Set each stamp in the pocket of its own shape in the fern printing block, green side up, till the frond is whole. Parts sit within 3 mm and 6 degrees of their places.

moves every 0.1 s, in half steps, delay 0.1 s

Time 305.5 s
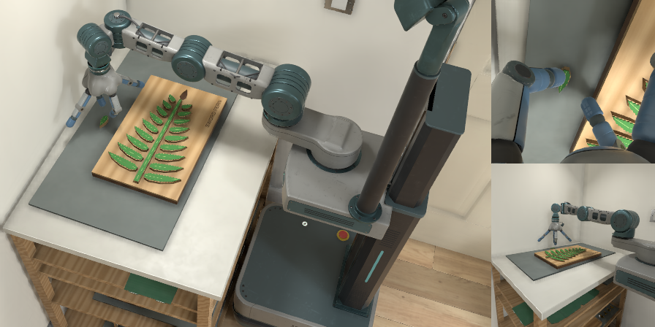C554 R421855553502600499571498430034t500474658i624500638m500527658r376500639e485797548

R490502505502478504500t500507497i497500502m500488495r502500502
Rt500495502i501500499m500504503r499500499
hold
hold
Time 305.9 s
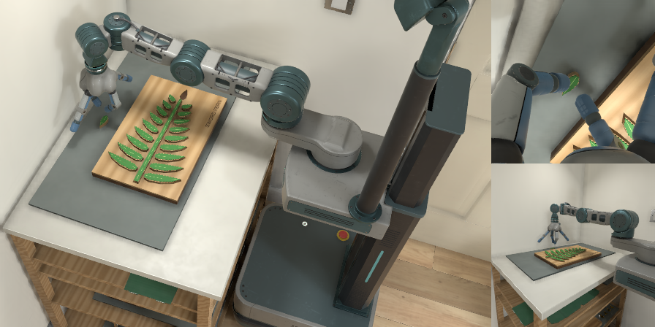C554 R418856554500600500584500446017t500481655i622500640m500518654r377500640e484800547

Rr499500499
hold
Re505498510
Re510500515
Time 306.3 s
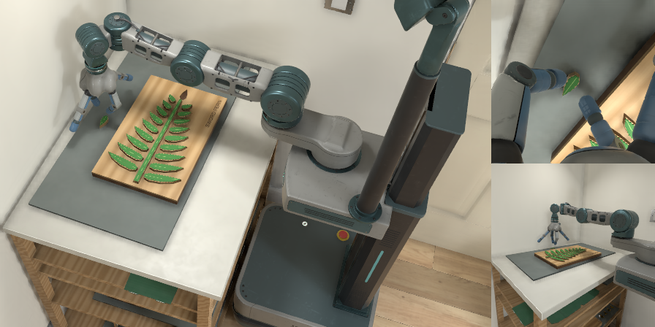C554 R418856554500600500584500445029t500476658i624500638m500524657r376500638e484800547

Re512498514
hold
Re512498503
Re516500500
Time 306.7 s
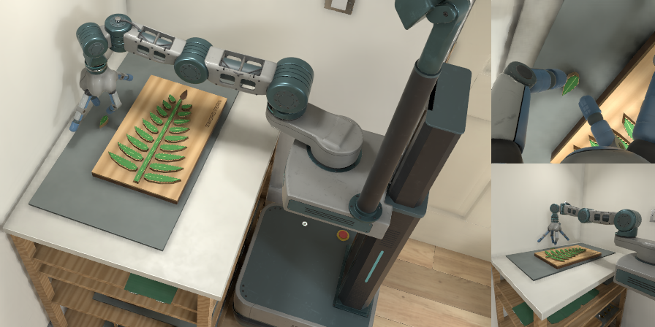C554 R418856554500600500584500445029t500476658i624500638m500524658r376500638e486800550

hold
hold
R498498499e505498491
Re507502492
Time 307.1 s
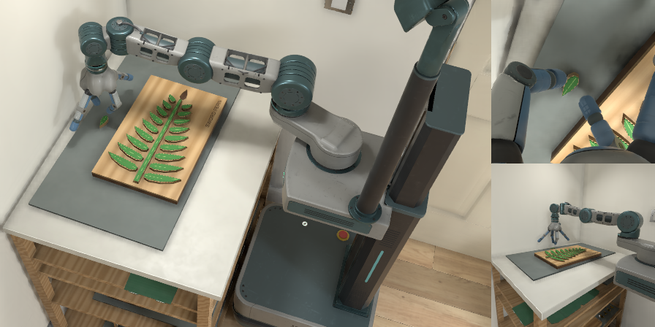C554 R418856554500600500584500445029t500476658i624500638m500524658r376500638e488799550

Re509500482
Re505498484
R500510496500496500500
R501528487500492500500e511488481
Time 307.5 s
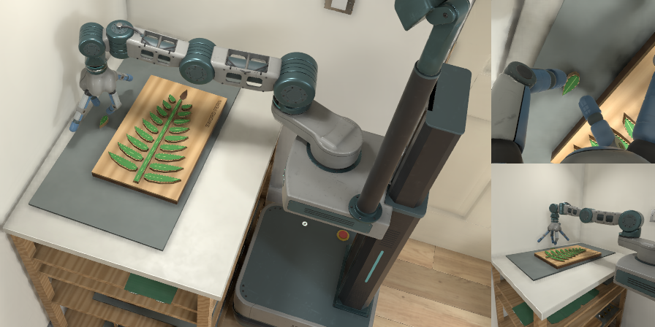C554 R418856554500600500584500446029t500476658i624500638m500524658r376500638e489799549

R502542485500490500500e509482482
R503542490e503496490
R501538498
R500524500
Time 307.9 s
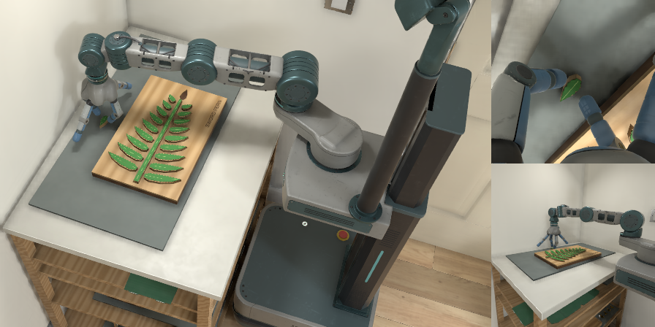C554 R418865552500600500587500450029t500476658i624500638m500524658r376500638e490798547

R500510500
hold
hold
hold
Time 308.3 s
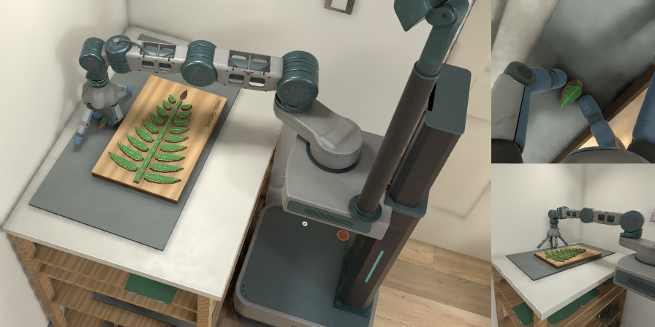C554 R418867552500600500587500450029t500476658i624500638m500524658r376500638e490799547

R500500500t500505500m500495500
hold
Rt500505500m500495500
Rt500505500m500495500
Rt500505500m500495500
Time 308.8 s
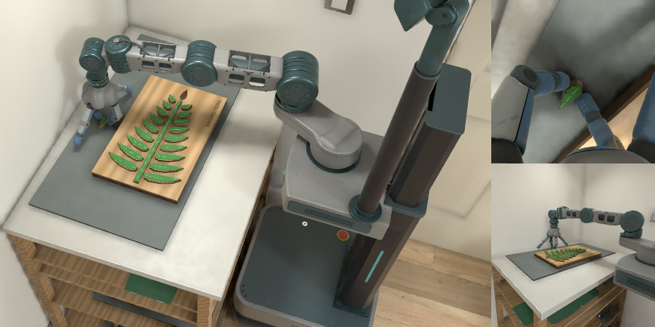C554 R418867552500600500587500450018t500482658i624500638m500519658r376500638e490799547

Rt500501500m500499500
Rt500503498i497500502m500495497r501500501
Ri495500504r503500503
R500496500t500504498i493500506m500494497r504500503
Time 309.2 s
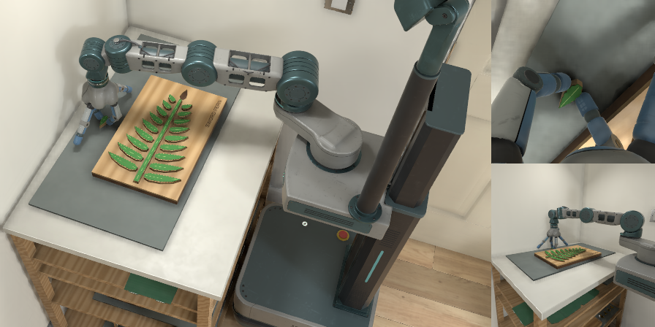C554 R418867552500600500587500450015t500483658i622500639m500518658r377500639e490799547

R500486500i496500503m500494498r504500503
R500474500i496500503r504500503
R500462500i496500503r506500504
R500456500
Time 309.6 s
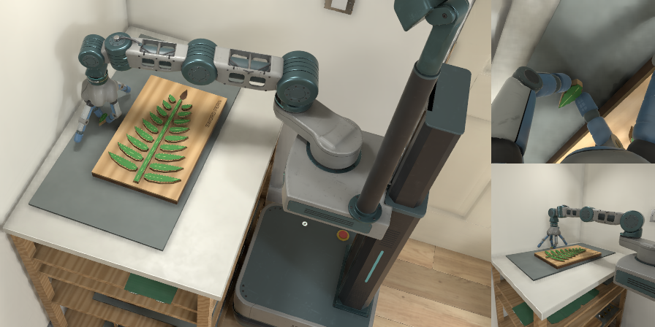C554 R418863552500600500587500450015t500483657i616500644m500517658r382500643e490797546

R502458501e501468498
R502470501e501470498
R500484500
hold
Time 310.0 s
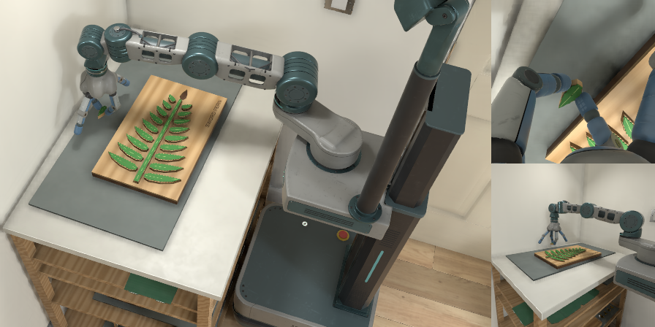C554 R418855552500600500587500450015t500483657i614500646m500517658r386500646e491792546

hold
hold
R511496505500518500500
R524492510500538500500
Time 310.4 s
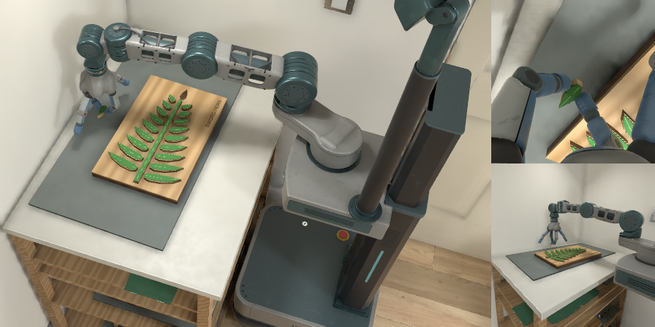C554 R419855552500600500586500449015t500483657i614500646m500517658r386500646e490791546

R541486518500558500500
R550484521500574500500e549472527
R555488521500582500500e553478528
R557496523500584500500e557482525
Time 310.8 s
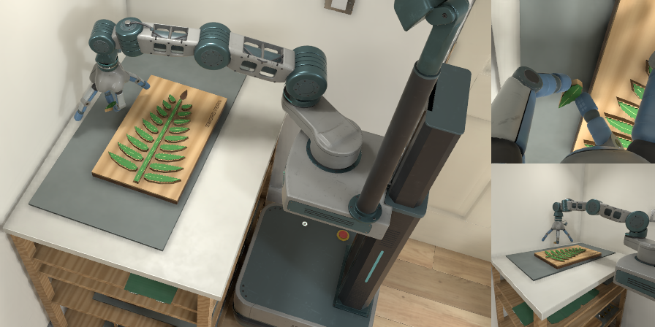C554 R427853555499600500554501416015t500483657i614500646m500517658r386500646e498786550

R557500523498584499500
R555500524498584499500
R555500524498584499500
R557500523498584499500e551484519
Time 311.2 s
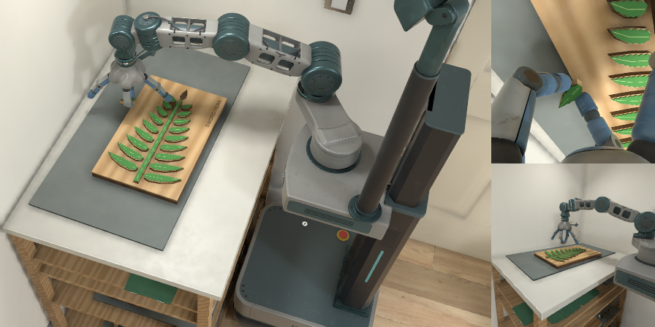C554 R439853560499600501494501400015t500483657i614500646m500517658r386500646e510782555

R557498523498584499500e550486518
R555500524499584497500e549488516
R555498524500584500500e548484513
R557502523500584500500
